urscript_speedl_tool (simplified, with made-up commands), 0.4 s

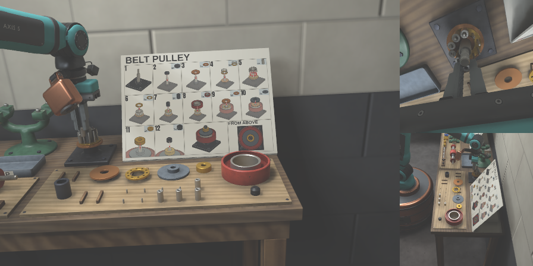R -333 321 931, 0 100 0, 99 0 -13, 12. Camera 418, -2 36 93, 100 5 0

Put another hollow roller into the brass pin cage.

speedl(in_tool([0.000, 0.002, 0.002, 0.00, 0.00, 0.00]), a=5)
rq_move(255)
